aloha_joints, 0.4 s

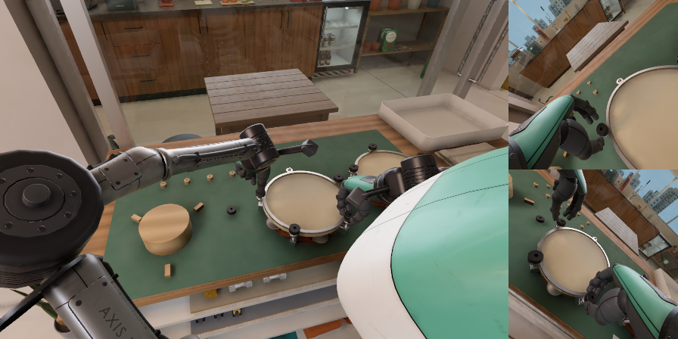R joints 125 53 -90 138 69 -84 80, 472 -88 84, 0 0 -100, 100 10 0, 16, tips 16 33 123, 24 63 125, 6 65 125, -10 42 57, -22 41 52. L joints 159 34 -133 112 88 -51 70, 598 102 99, 0 1 -100, -100 8 0, 32, tips 15 -24 124, 24 -71 126, 6 -70 125, -10 -40 66, -22 -39 59. Torso joints 113. Base. Camera 112 214 569, 75 -16 -64, -22 -98 -1
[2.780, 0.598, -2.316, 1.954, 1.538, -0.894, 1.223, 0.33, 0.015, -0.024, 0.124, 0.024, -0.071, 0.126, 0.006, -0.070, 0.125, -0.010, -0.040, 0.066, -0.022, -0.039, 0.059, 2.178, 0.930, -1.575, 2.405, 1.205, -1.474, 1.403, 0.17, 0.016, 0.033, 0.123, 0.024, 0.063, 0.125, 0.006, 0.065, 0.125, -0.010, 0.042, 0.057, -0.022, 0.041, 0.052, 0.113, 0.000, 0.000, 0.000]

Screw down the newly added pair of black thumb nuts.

[2.709, 0.545, -2.219, 1.934, 1.463, -1.124, 1.547, 0.33, 0.016, -0.024, 0.124, 0.024, -0.071, 0.126, 0.006, -0.070, 0.125, -0.010, -0.040, 0.065, -0.021, -0.039, 0.059, 2.193, 0.810, -1.593, 2.374, 1.197, -1.671, 1.716, 0.01, 0.017, 0.051, 0.117, 0.022, 0.054, 0.122, 0.005, 0.053, 0.120, -0.010, 0.043, 0.056, -0.022, 0.041, 0.052, 0.113, 0.000, 0.000, -0.001]
